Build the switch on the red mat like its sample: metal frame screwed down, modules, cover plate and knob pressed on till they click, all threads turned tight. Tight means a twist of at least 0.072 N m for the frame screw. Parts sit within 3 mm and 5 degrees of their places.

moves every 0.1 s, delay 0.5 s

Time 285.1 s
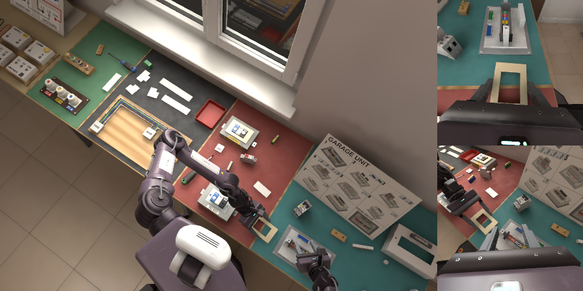C568 R583838284492571570599500512050e582761166 L550875303553573457436500423075e455790367

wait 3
L499491500
L499481500
L499469500
L498461500
L495454502
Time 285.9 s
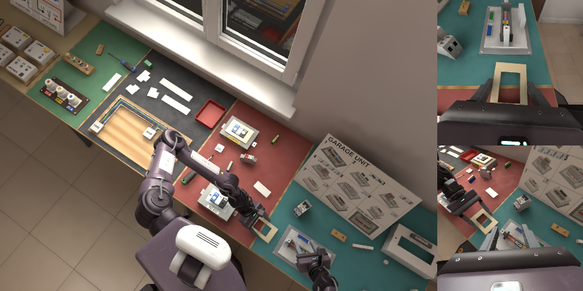C568 R583838284492571570599500512050e582761166 L551875303553573457437500423075e455790367

L488452506e485474509
L474461515500499500500e469473506
L461475522500498500500e452475501
L454486527500498500500
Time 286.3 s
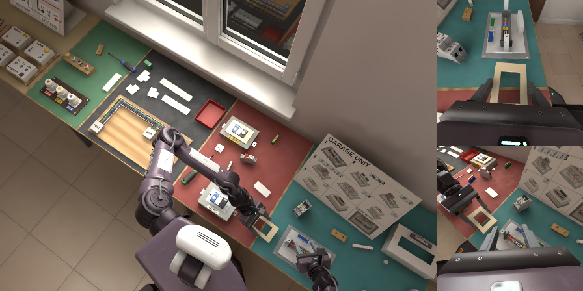C568 R583838284491571570599500512050e582761166 L550865303553573457437500422075e453784370

L452492528499498500500
L452499528499498500500
L453505527500497500500
L455511526500497500500
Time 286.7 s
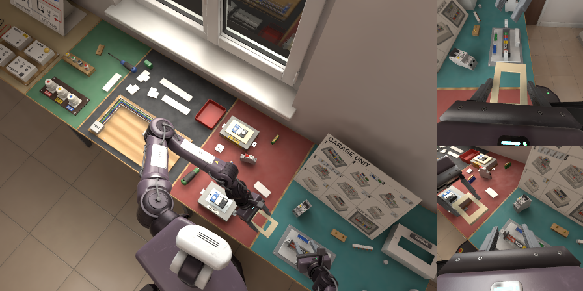C568 R584838284491571570599501512050e582760166 L543847308553574458438500422075e439773372

L457515525500498500500
L467521520
L478526513500499500500
L489524506
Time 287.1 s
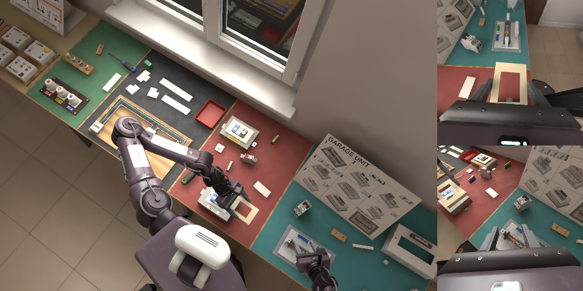C568 R583838284492571570599500512050e582761166 L522844321555573460441500419075e413763364

L496517502
L499508500
hold
hold
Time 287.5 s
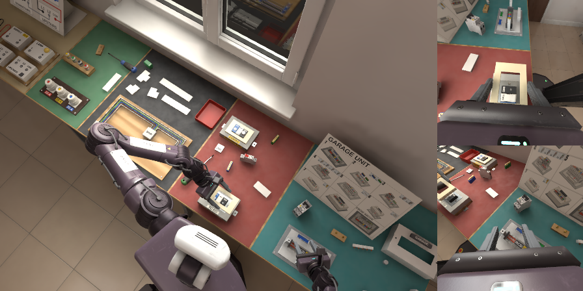C568 R583838284492571570599500512050e582761166 L506851330556573461443500418075e404758358

hold
hold
L500500499
hold
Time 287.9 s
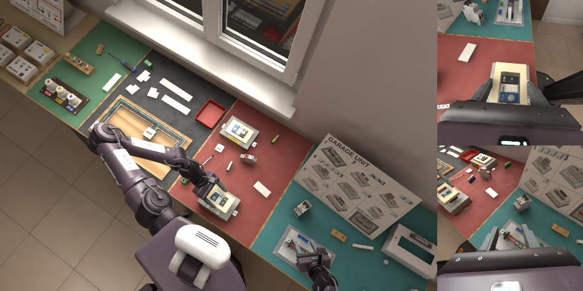C568 R583838285492571570599500512050e582761166 L504859332556573461443500418075e405760359

L500499499
hold
hold
hold
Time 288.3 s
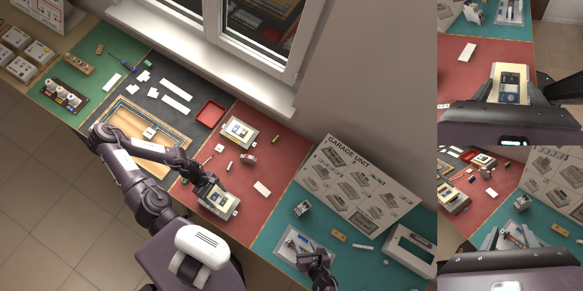C568 R583838284492571570599500512050e582761166 L504859332556573461443500418075e405760359

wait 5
L499501499
L499503499
L499504500
L499504500
L499504499
L499504499
